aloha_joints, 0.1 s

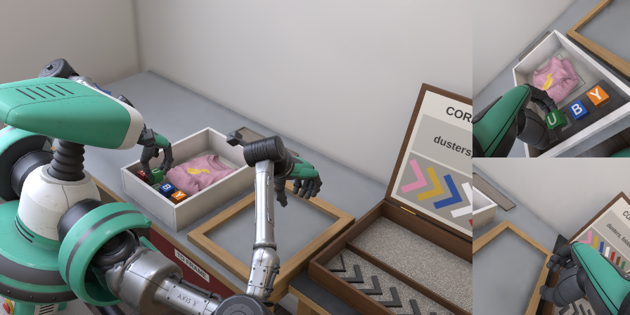R joints 122 82 -70 125 -97 82 -141, 515 -289 167, 10 0 -100, 99 7 10, 34, tips 15 22 125, 21 71 125, 4 71 125, -13 71 121, -28 74 109. L joints 130 46 -79 140 87 -99 95, 389 75 96, -11 0 -99, -99 -3 11, 26, tips 15 -26 124, 24 -67 125, 6 -67 125, -10 -43 56, -22 -42 51. Torso joints 91. Base. Camera -187 -861 873, 56 61 -56, 74 -67 2
[2.260, 0.811, -1.387, 2.452, 1.515, -1.723, 1.650, 0.27, 0.015, -0.026, 0.124, 0.024, -0.067, 0.125, 0.006, -0.067, 0.125, -0.010, -0.043, 0.056, -0.022, -0.042, 0.051, 2.128, 1.440, -1.224, 2.174, -1.701, 1.426, -2.465, 0.35, 0.015, 0.022, 0.125, 0.021, 0.071, 0.125, 0.004, 0.071, 0.125, -0.013, 0.071, 0.121, -0.028, 0.074, 0.109, 0.091, 0.000, 0.000, 0.000]

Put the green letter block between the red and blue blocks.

[2.249, 0.814, -1.400, 2.463, 1.493, -1.717, 1.664, 0.11, 0.016, -0.039, 0.121, 0.023, -0.061, 0.123, 0.006, -0.060, 0.123, -0.011, -0.042, 0.056, -0.022, -0.042, 0.051, 2.128, 1.440, -1.224, 2.174, -1.701, 1.426, -2.465, 0.35, 0.015, 0.023, 0.125, 0.021, 0.071, 0.125, 0.004, 0.072, 0.126, -0.012, 0.072, 0.122, -0.028, 0.074, 0.109, 0.091, 0.000, 0.000, 0.000]
